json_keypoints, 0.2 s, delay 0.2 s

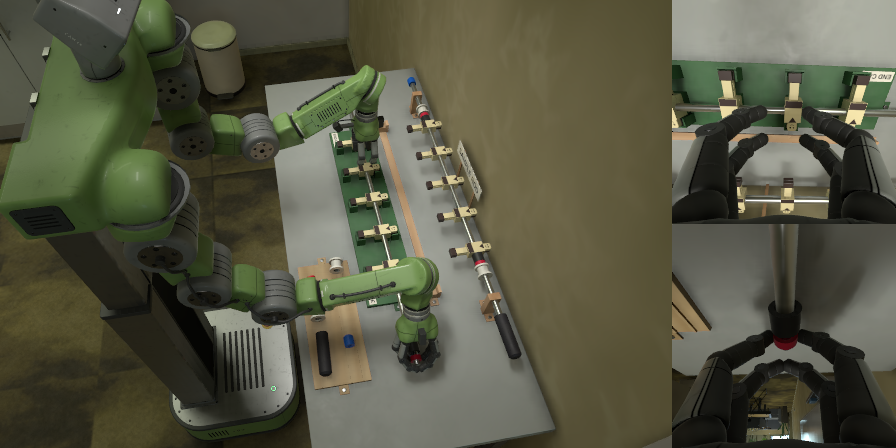R 539 -328 54, 1 -44 -90, 100 1 0, 22, tips 19 -17 147, 18 21 147, -18 5 143, -18 -6 143. L 525 273 135, -1 0 -100, -1 100 0, 38, tips 19 27 146, 18 -27 147, -18 -27 147, -18 27 147. Base. Camera 297 -705 1231, 8 56 -82, 99 -16 -1
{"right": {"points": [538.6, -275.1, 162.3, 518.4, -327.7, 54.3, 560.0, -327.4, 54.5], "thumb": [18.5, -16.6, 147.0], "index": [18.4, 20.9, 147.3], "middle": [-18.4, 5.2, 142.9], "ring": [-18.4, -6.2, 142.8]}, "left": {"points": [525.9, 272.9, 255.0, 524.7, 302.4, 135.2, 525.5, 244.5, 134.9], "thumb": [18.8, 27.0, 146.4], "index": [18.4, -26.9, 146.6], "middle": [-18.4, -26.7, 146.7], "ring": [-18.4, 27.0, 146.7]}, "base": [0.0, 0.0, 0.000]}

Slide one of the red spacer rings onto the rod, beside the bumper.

{"right": {"points": [538.7, -274.9, 164.4, 515.4, -327.5, 56.4, 563.2, -327.2, 56.6], "thumb": [18.7, -21.2, 146.5], "index": [18.4, 25.2, 147.5], "middle": [-18.4, 11.6, 143.5], "ring": [-18.4, -12.5, 143.2]}, "left": {"points": [525.9, 272.8, 255.1, 524.7, 302.2, 135.2, 525.4, 244.7, 134.9], "thumb": [18.3, 26.3, 146.8], "index": [18.4, -26.8, 146.7], "middle": [-18.4, -27.0, 146.8], "ring": [-18.4, 26.5, 146.4]}}
